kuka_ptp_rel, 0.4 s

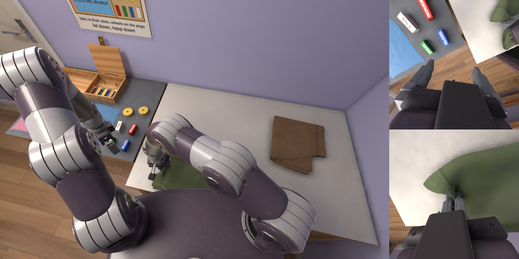R joints -52 68 19 71 -3 23 55, 332 156 797, 0 -3 -100, 1 -100 3, 10. L joints 28 43 5 113 1 19 -81, 388 366 952, 0 -1 -100, -79 -61 0, 94. Torso joints 803. Base. Head 0 58. Camera 11 3 1665, 53 0 -85, 0 -100 0

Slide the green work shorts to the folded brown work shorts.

R: PTP_REL {A1 0.16, A2 -0.67, A3 0.16, A4 0.60, A5 0.43, A6 -0.12, A7 -0.61}
R: GRIP(4.8)
